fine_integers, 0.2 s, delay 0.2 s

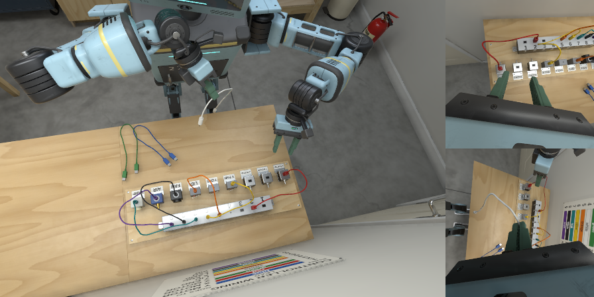R 341 25 1248, 36 43 -83, 81 30 51, 3. L 495 246 1093, 48 -16 -86, -32 -95 0, 44. Base. Camera 706 -73 1847, -31 14 -94, 19 98 9
34058,2457,124806,15816,24733,8924,253,49524,24643,109346,29109,-4756,7931,4409,0,0,0

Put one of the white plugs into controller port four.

40666,2091,134737,22535,19727,12968,0,48542,17967,110279,29554,-2700,8893,5319,0,-1,-1
